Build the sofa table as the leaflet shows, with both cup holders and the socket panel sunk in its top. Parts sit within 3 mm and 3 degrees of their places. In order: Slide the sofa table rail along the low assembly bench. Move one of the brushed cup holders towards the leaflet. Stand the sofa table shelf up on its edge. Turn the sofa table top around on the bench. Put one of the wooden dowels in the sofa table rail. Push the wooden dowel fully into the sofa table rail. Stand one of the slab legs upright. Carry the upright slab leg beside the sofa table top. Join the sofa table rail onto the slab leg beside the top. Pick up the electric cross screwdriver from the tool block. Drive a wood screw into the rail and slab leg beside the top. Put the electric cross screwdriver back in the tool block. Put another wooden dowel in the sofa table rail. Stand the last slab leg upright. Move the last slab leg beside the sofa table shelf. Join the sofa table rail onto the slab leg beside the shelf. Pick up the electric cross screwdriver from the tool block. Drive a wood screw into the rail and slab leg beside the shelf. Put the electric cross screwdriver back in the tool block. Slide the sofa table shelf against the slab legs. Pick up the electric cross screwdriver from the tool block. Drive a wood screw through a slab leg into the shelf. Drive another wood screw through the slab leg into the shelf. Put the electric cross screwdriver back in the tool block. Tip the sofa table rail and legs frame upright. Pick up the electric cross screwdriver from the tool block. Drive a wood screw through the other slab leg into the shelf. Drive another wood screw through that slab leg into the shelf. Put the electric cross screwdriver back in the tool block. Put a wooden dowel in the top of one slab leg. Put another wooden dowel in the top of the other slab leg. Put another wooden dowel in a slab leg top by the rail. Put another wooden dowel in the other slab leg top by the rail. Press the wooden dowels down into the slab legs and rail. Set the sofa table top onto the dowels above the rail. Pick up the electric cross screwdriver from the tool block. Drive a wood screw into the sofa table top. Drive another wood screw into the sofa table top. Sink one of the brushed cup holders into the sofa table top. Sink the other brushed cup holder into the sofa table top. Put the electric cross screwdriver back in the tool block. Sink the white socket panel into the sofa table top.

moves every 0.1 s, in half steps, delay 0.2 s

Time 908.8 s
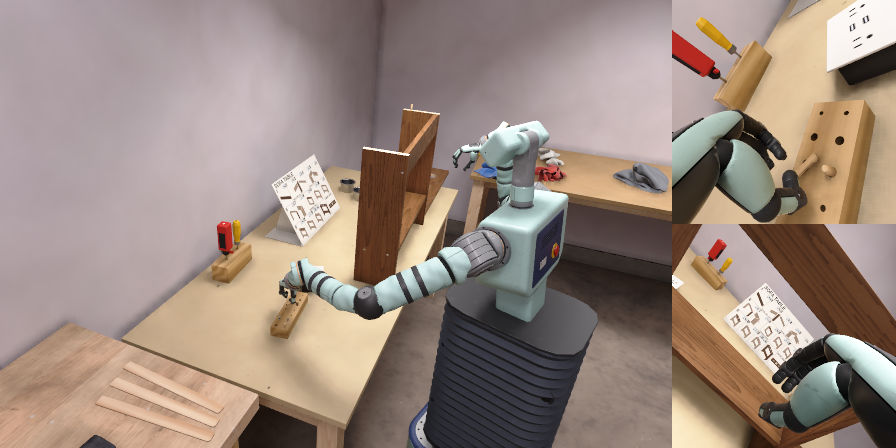C528 R628662688479597508409477535022t513522604i518557605m503557605e679694673 L465749578500600500564500423007t514474589i515447591m505464562e527693506

hold
hold
L503500499
L503506499
L503510499
